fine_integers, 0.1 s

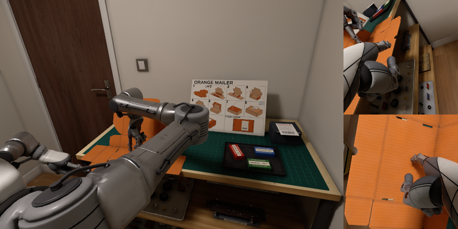R 607 -79 934, -29 -60 -74, 32 67 -67, 0, tips 28 88 99, 29 155 104, 6 42 73, -10 37 66. L 437 211 857, 5 -12 -99, -40 91 -13, 0, tips 29 -91 94, 29 -155 105, 5 -43 69, -11 -40 64. Base. Camera -43 -444 1419, 86 30 -41, 29 -95 -7
60742,-7850,93399,-6184,-27272,10434,0,2799,8843,9903,2888,15496,10409,567,4183,7263,-1046,3688,6605,43705,21113,85667,-6358,30410,-2057,0,2885,-9082,9398,2921,-15542,10452,529,-4303,6920,-1095,-4031,6375,0,0,0

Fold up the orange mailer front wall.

60705,-8388,91914,-5950,-27354,10487,0,2914,9012,9409,2893,15497,10407,632,4298,6854,-1046,4088,6305,43587,18797,83475,-6755,30319,-2062,0,2881,-9077,9411,2921,-15540,10455,548,-4285,6890,-1092,-3986,6423,9,1,2
